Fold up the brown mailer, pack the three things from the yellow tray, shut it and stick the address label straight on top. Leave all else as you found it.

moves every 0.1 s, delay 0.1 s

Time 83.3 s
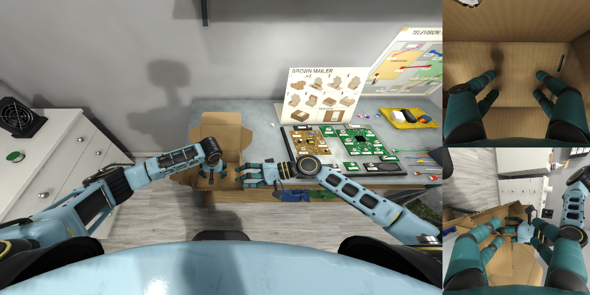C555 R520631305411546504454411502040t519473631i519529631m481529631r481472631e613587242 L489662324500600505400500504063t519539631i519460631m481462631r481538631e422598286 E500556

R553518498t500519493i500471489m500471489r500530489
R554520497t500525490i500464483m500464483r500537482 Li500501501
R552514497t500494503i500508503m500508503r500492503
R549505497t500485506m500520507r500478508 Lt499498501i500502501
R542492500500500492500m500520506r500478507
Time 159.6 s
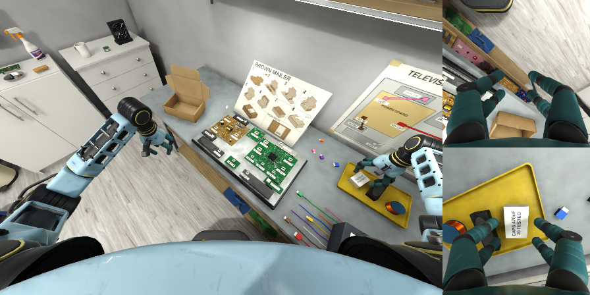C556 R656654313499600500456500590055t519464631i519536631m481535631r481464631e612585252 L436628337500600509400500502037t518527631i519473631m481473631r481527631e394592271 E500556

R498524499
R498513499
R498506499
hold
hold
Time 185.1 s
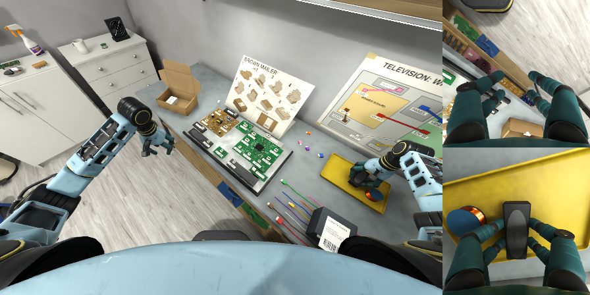C556 R655656314500600500442500582031t519477630i519525631m481524631r481477631e614582250 L436628337500600509400500502037t518527631i519473631m481473631r481527631e394592271 E500556

R467464506500495500500
R457469509500491501500
R447476511499488501500
R439482514500487501500
R431487515500486501500
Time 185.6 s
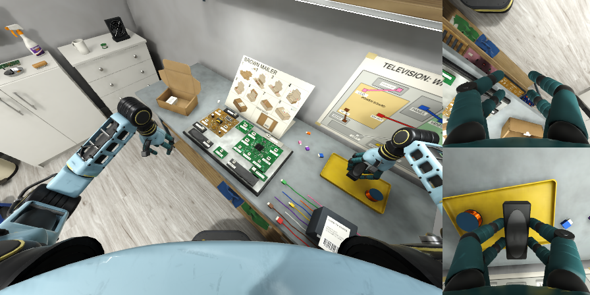C556 R640643318501600500435501576031t519477630i519525631m481524631r481477631e617579245 L436628337500600509400500502037t518527631i519473631m481473631r481527631e394592271 E500556

R426490516500486501500
R423492517500486501500
R421493517500486501500
R420494516500486501500
R420495515500486501500t500522491
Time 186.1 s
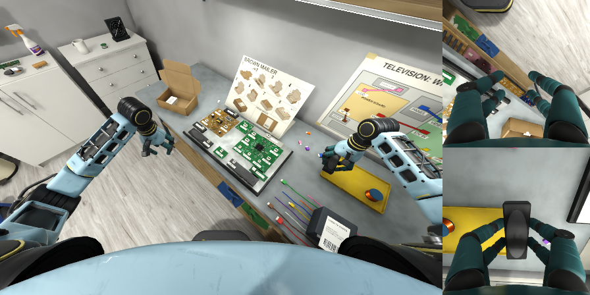C556 R611640325501600500422501562031t519477630i519525631m481524631r481477631e613584250 L436628337500600509400500502037t518527631i519473631m481473631r481527631e394592271 E500556

R420495513500486501500
R420495512500486501500
R420496511500486501500
R420497509501486501500
R420498508501486501500
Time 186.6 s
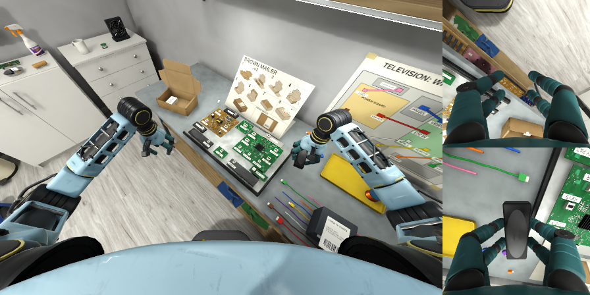C556 R579639331501600499411501546031t519477630i519525631m481524631r481477631e603592261 L436628337500600509400500502037t518527631i519473631m481473631r481527631e394592271 E500556

R420498506501486500500
R419499504500486500500
R419499503500486501500
R419500502500486501500
R419500501501486501500
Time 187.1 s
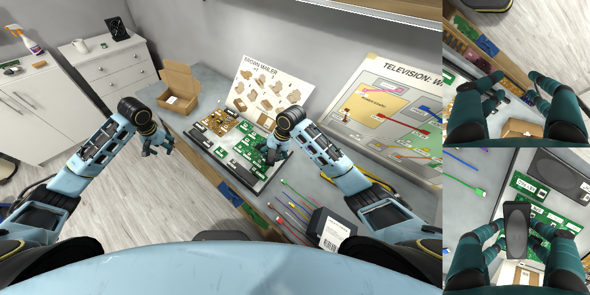C556 R547639334501600499404501528031t519477630i519525631m481524631r481477631e587598274 L436628337500600509400500502037t518527631i519473631m481473631r481527631e394592271 E500556

R419501500501486501500
R419500500501486501500
R419500500501486501500
R423500500500486500500
R445500499
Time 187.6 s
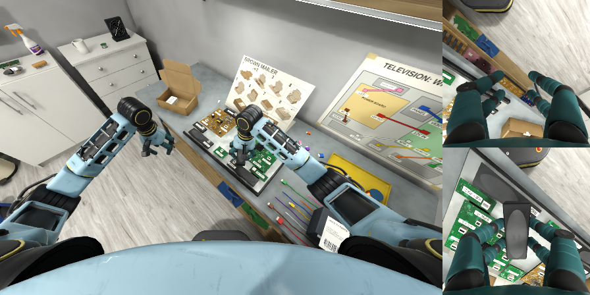C556 R514640336501600500400501509031t519477630i519525631m481524631r481477631e566598285 L437628337500600509400500502037t518527631i519473631m481473631r481527631e394592271 E500556

R470500499501494501500
R489500499501498501500
R498499499
hold
hold
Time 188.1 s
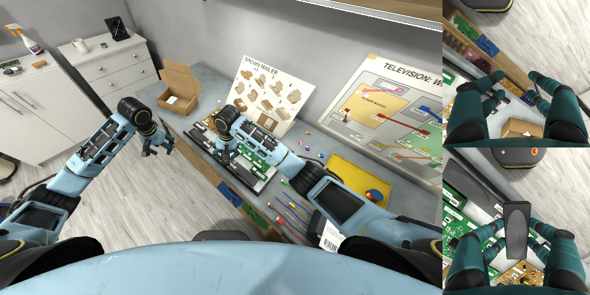C556 R503640336501600500400501502031t519477630i519525631m481524631r481477631e560597286 L437628337500600509400500502037t518527631i519473631m481473631r481527631e394592271 E500556

B501501499
Rt499522492 B503505498
B507511496
B511516493
B514522491
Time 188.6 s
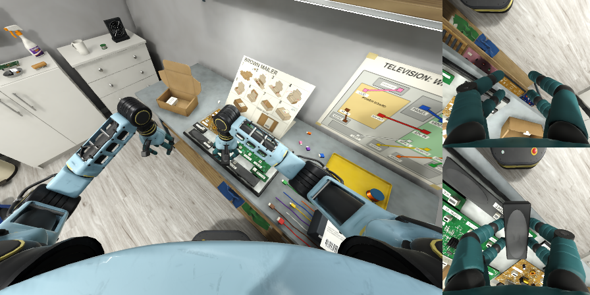C555 R502640336500600500400500502031t518477630i519525631m481524631r481477631e558597288 L436628337500600509400500502037t518527631i519473631m481473631r481527631e393592273 E500556

B518527489
B521532487
B524536484
B527541482
B530545481
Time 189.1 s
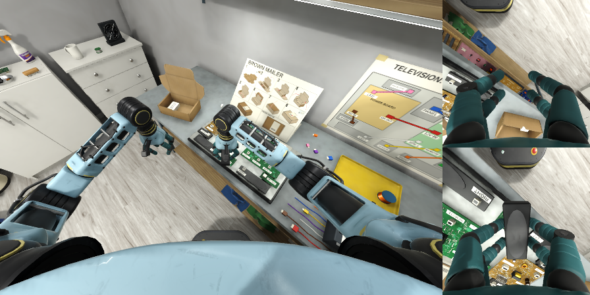C556 R503640336500600500400500502031t518477630i519525631m481524631r481477631e558597288 L436628337500600509400500502037t518527631i519473631m481473631r481527631e392592274 E500556

B532548480
B534551479
B536554477
B538556476
B539558475
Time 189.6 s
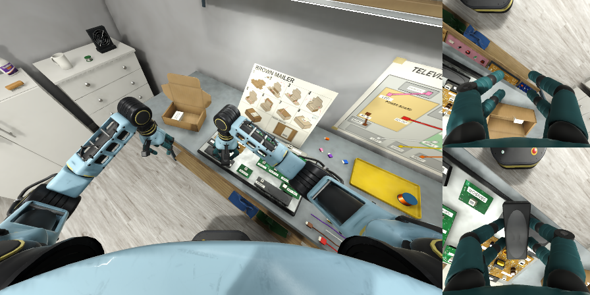C556 R503640336500600500400500502031t518477630i519525631m481524631r481477631e557597288 L436628337500600509400500502037t518527631i519473631m481473631r481527631e392592274 E500556

B540559475
B541560475
B541560475
B540560475
Rt500521493i500464482m500465482 B539559475
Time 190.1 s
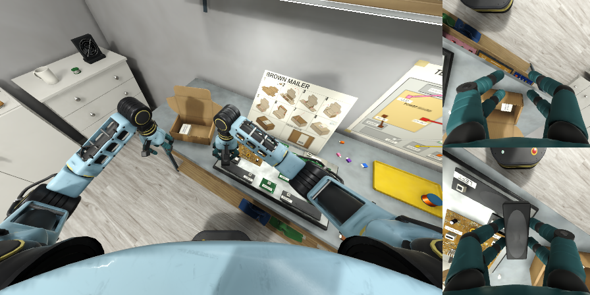C556 R503640336500600500400500502031t518477630i519525631m481524631r481477631e558597288 L437628337500600509400500502037t518527631i519473631m481473631r481527631e392592274 E500556

B539557476
B538555477
B536553477
B533550478
B531547480
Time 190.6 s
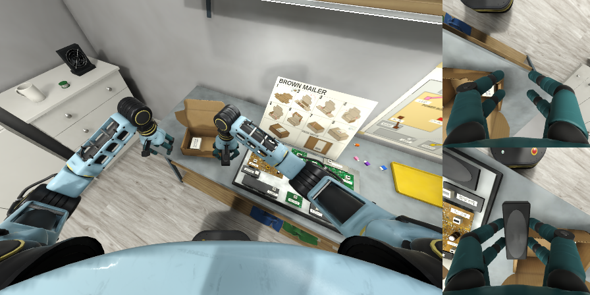C556 R503640336500600500400500502031t518477631i519524631m481524631r481477631e558597287 L437628337500600509400500502037t518527631i519473631m481473631r481527631e393592273 E500556

B529543482
B526539484
B523534486
B520530487
B516525489
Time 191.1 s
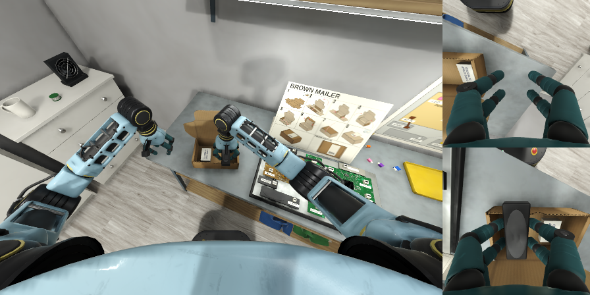C556 R503640336501600500400501502031t518477631i519524631m481524631r481477631e560597287 L437628337500600509400500502037t518527631i519473631m481473631r481527631e394592272 E500556

B512519492
B509514494
B506509496
hold
hold
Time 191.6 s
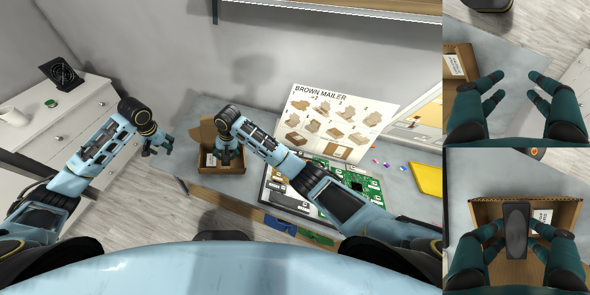C556 R503640336501600500400501502031t518477631i519524631m481524631r481477631e561597286 L437628336500600509400500502037t518527631i519473631m481473631r481527631e395592270 E500556

hold
hold
hold
hold
hold
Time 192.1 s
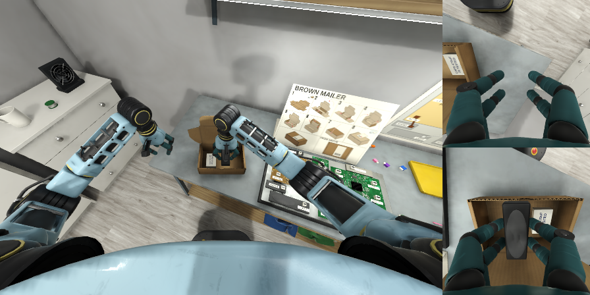C556 R503640336500600500400500502031t518477631i519524631m481524631r481477631e560597286 L436628337500600509400500502037t518527631i519473631m481473631r481527631e394592271 E500556

hold
R502501500
R503509506
R504519513500499500500
R504528514
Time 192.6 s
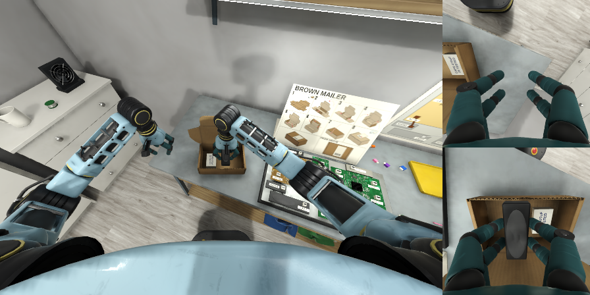C556 R503641337500600500400500502031t518477631i519524631m481524631r481477631e560597287 L437628337500600509400500502037t518527631i519473631m481473631r481527631e394592271 E500556

R503534512
R502538506
R502539502501500501500
R502531500
R501522499
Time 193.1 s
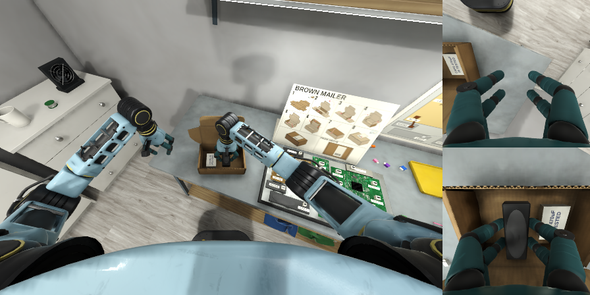C556 R504656341500600499400500501031t518477631i519524631m481524631r481477631e557598286 L437628337500600509400500502037t518527631i519473631m481473631r481527631e394592271 E500556

R501515499
R500512498
hold
hold
hold
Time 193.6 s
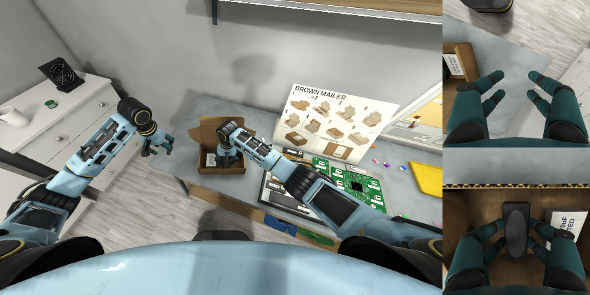C556 R504662341500600500400500501031t518477631i519524631m481524631r481477631e556599285 L437628337500600509400500502037t518527631i519473631m481473631r481527631e394592271 E500556

hold
hold
hold
R502500500
R503500500
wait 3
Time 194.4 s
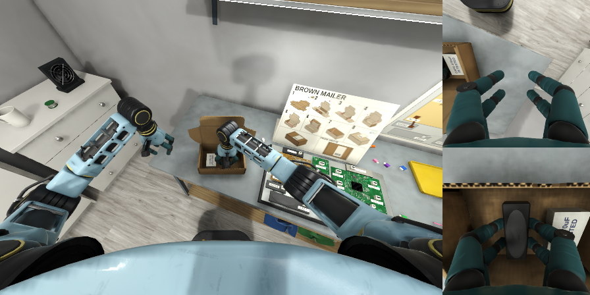C556 R505662341500600500400500501031t518477631i519524631m481524631r481477631e556599285 L437628337500600509400500502037t518527631i519473631m481473631r481527631e394592271 E500556

Rt500517495i499472488m499473488r499526489
Rt500506498i500490497m500490497r500509497
Rt500499500i500501500m500501500r500499500
Rt500497500i500503500m500503500r500497500
Rt500496500i500504500m500504500r500496500
hold
Rt500498500
Rt500498500i500502500m500502500r500498500
hold
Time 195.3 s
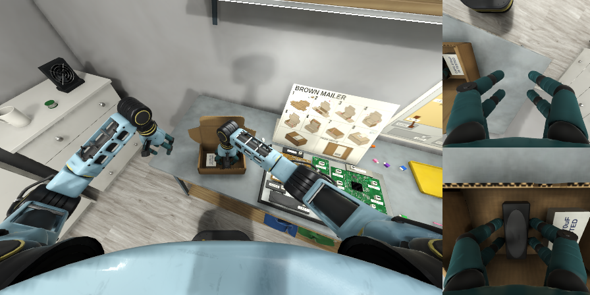C556 R505662341500600500400500501044t518470631i519530631m481530631r481471631e557599285 L437628337500600509400500502037t518527631i519473631m481473631r481527631e394592271 E500556

hold
R501499499500500501500
R501497499500500509500
R502495499500500517500
R503494498500500524500
R504493499500500527500
R502494499500500526500
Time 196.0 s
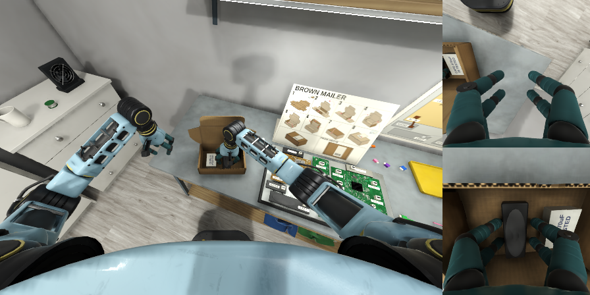C556 R504661341482598500402482501044t518470631i519530631m481530631r481470631e564602280 L437628337500600509400500502037t518527631i519473631m481473631r481527631e394592271 E500556

R499494499500500525500
R497495499500500524500
R496495500500500524500
R492496500500500524500
R490493499500500520500
